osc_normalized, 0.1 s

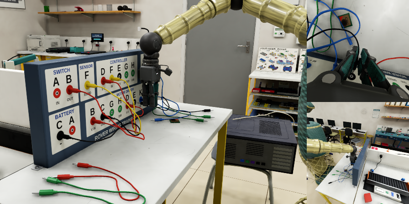R 725 -109 942, 0 0 -100, 0 100 0, 12. Camera 225 888 1233, 42 -87 -25, -90 -44 1

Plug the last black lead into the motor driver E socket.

[0.019, 0.002, 0.001, 0.001, 0.000, -0.014, 1.00]
